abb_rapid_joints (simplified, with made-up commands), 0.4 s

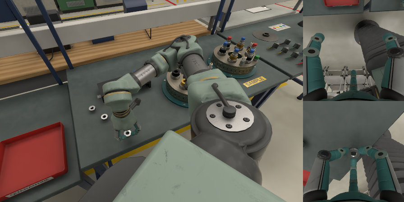R joints 75 57 -96 136 -140 100 74, 335 -243 34, 0 0 -100, -91 42 0, 25, tips 0 -21 145, 18 11 146, -17 10 145. L joints 117 34 -78 117 -102 128 -46, 356 127 364, 0 0 -100, 0 -100 0, 142, tips 0 82 147, 71 -41 147, -71 -41 147. Torso joints 417. Base. Head -53 49. Camera 73 -63 583, 39 -53 -75, -80 -60 0
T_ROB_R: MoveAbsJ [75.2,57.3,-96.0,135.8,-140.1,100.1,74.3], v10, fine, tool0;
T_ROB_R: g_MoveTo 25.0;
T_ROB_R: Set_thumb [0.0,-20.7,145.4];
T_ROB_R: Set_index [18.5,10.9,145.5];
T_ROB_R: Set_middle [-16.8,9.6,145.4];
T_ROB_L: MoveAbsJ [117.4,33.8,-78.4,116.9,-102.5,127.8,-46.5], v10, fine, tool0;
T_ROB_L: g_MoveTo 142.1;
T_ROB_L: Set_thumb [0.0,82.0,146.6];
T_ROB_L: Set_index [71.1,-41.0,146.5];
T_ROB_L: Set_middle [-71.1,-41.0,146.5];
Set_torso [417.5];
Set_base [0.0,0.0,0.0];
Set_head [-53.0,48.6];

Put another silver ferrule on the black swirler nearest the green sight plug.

T_ROB_R: MoveAbsJ [84.0,73.5,-91.8,138.4,-129.5,104.1,60.3], v300, fine, tool0;
T_ROB_R: g_MoveTo 9.5;
T_ROB_R: Set_thumb [0.0,7.3,128.4];
T_ROB_R: Set_index [-16.5,-10.1,118.5];
T_ROB_R: Set_middle [16.2,-9.4,119.4];
Set_base [0.0,-0.1,0.0];
